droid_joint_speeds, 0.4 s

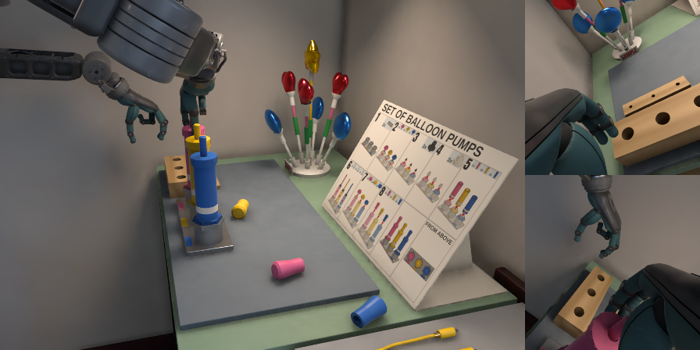R joints 57 18 -89 92 71 -46 -22, 399 116 976, 0 2 -100, -3 100 2, 45, tips 15 16 124, 24 76 125, 6 76 125, -10 43 56. L joints -43 15 12 125 11 -48 13, 297 354 895, -1 0 -100, -98 -18 1, 61, tips 15 -9 125, 23 -84 126, 6 -85 126, -10 -40 66. Torso joints 533. Base. Camera 281 -912 1285, 25 89 -38, 96 -27 -1

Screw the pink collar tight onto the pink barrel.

[0.03, -0.06, 0.02, -0.13, 0.32, -0.10, -0.50, 0.51, -0.004, -0.055, 0.010, 0.004, 0.031, 0.005, 0.000, 0.031, 0.007, 0.000, -0.001, 0.000, 0.00, 0.00, 0.00, 0.00, 0.00, 0.00, 0.00, 0.37, 0.000, 0.000, 0.000, 0.000, 0.000, 0.000, 0.000, 0.000, 0.000, 0.000, 0.000, 0.000, 0.000, 0.000, 0.000, 0.000]
